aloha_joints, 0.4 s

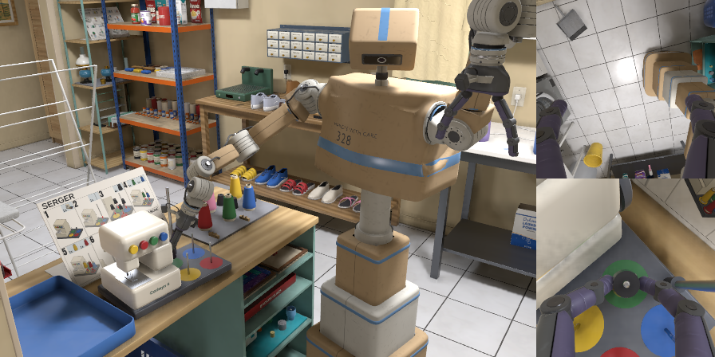R joints 46 32 -43 60 -49 -58 -159, 544 -414 95, 38 -30 -87, -62 -79 0, 23, tips 0 -19 145, 0 20 146. L joints 168 13 145 70 56 94 -71, 328 461 614, 0 0 -100, 0 -100 0, 126, tips 0 75 146, 0 -74 147. Torso joints 606. Base. Camera 1229 897 906, -60 -71 -37, -76 65 -2
[2.937, 0.233, 2.526, 1.224, 0.983, 1.646, -1.240, 1.00, 0.000, 0.075, 0.146, 0.000, -0.074, 0.147, 0.804, 0.552, -0.753, 1.054, -0.850, -1.014, -2.780, 0.18, 0.000, -0.019, 0.145, 0.000, 0.020, 0.146, 0.606, 0.000, 0.000, 0.000]

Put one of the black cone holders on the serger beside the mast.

[2.936, 0.231, 2.522, 1.226, 0.986, 1.643, -1.240, 1.00, 0.000, 0.075, 0.146, 0.000, -0.074, 0.147, 0.837, 0.548, -0.924, 0.966, -0.756, -0.896, -2.747, 0.07, 0.000, 0.003, 0.135, 0.000, -0.014, 0.128, 0.607, 0.000, 0.000, 0.000]
